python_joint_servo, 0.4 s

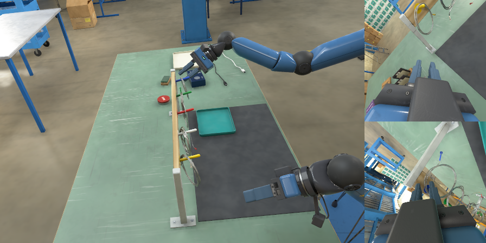R joints 6 59 56 26 -61 104, 891 -207 1056, 80 31 -50, -59 48 -65, 22. L joints 25 28 110 28 -83 -70, 675 378 1015, 86 -11 -50, -45 -61 -65, 22. Torso joints 558. Camera 755 860 1614, 12 -80 -59, -99 -8 -9
right.servo_j([0.096, 1.035, 0.971, 0.462, -1.062, 1.807])
right.gripper.move(0.022)
left.servo_j([0.433, 0.484, 1.914, 0.482, -1.441, -1.214])
left.gripper.move(0.022)
torso.move(0.558)

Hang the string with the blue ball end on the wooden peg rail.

right.servo_j([0.119, 0.900, 1.306, 0.442, -1.250, 1.884])
right.gripper.move(0.047)
left.servo_j([0.433, 0.484, 1.916, 0.483, -1.441, -1.214])
